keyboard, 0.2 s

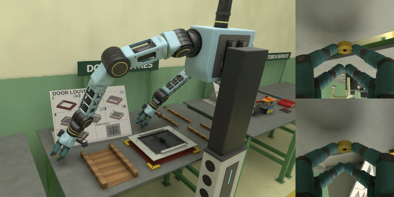R 3 637 1250, -54 84 -9, 16 0 -99, 18, tips 18 -17 130, 19 17 130, -19 6 127, -19 -7 127. L -363 636 874, -54 84 -8, 15 0 -99, 19, tips 18 18 130, 19 -17 130, -19 -9 128, -19 8 127. Base. Camera 685, 3 35 94, 100 -9 0

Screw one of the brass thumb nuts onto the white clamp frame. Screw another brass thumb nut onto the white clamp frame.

R> r26 x15 index 0 -1 0 middle 0 -1 -1 ring 0 2 0 L> d1 r14 x15 thumb 0 -1 -1 index 0 2 -1 middle 0 1 -1 ring 0 -1 -1
